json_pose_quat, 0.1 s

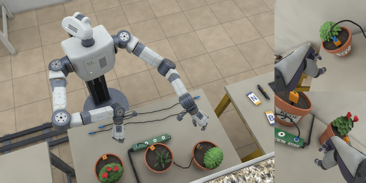R 558 -83 116, 1 -5 -100, 88 -47 4, 18, tips 15 24 124, 15 69 125, 7 44 74, -10 40 65, -22 39 59. L 771 347 201, 12 8 -99, -93 -34 -14, 18, tips 15 -24 125, 15 -70 125, 7 -44 74, -10 -40 66, -21 -39 60. Base. Camera 1007 -219 1540, -42 24 -87, 52 86 -1
{"right": {"position": [0.558, -0.083, 0.116], "rotation": [0.027, 0.857, 0.514, -0.009], "gripper": 0.018, "thumb": [0.015, 0.024, 0.124], "index": [0.015, 0.069, 0.125], "middle": [0.007, 0.044, 0.074], "ring": [-0.010, 0.040, 0.065], "little": [-0.022, 0.039, 0.059]}, "left": {"position": [0.771, 0.347, 0.201], "rotation": [0.067, -0.817, 0.572, -0.024], "gripper": 0.018, "thumb": [0.015, -0.024, 0.125], "index": [0.015, -0.070, 0.125], "middle": [0.007, -0.044, 0.074], "ring": [-0.010, -0.040, 0.066], "little": [-0.021, -0.039, 0.060]}, "base": [0.000, 0.000, 0.000]}

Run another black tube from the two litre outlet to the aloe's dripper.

{"right": {"position": [0.524, -0.107, 0.112], "rotation": [0.066, 0.846, 0.524, -0.069], "little": [-0.021, 0.039, 0.059]}, "left": {"position": [0.742, 0.368, 0.174], "rotation": [0.115, -0.782, 0.612, 0.023], "index": [0.015, -0.070, 0.126], "ring": [-0.010, -0.040, 0.065], "little": [-0.021, -0.039, 0.059]}}
